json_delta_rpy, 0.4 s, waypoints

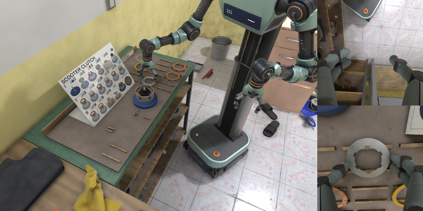R 481 -330 44, 1 -1 -100, 48 -88 1, 80, tips 0 -49 146, 12 48 147, -12 48 147. L 288 277 159, 0 0 -100, -51 86 -1, 78, tips 0 48 145, 12 -47 147, -12 -47 147. Base. Camera 1068 651 940, -39 -58 -71, -82 57 -1

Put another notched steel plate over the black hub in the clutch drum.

{"right": {"position": {"x": -1.0, "y": -0.1, "z": -7.8}, "thumb": {"thumb_x": 0.0, "thumb_y": -0.5, "thumb_z": 0.0}, "index": {"index_x": 0.0, "index_y": 0.5, "index_z": 0.1}, "middle": {"middle_x": 0.0, "middle_y": -0.1, "middle_z": 0.0}}, "left": {"position": {"x": -0.1, "y": 0.0, "z": 0.0}, "thumb": {"thumb_x": 0.0, "thumb_y": -0.1, "thumb_z": -0.1}, "index": {"index_x": 0.0, "index_y": -0.7, "index_z": 0.0}, "middle": {"middle_x": 0.0, "middle_y": -0.9, "middle_z": 0.0}}}
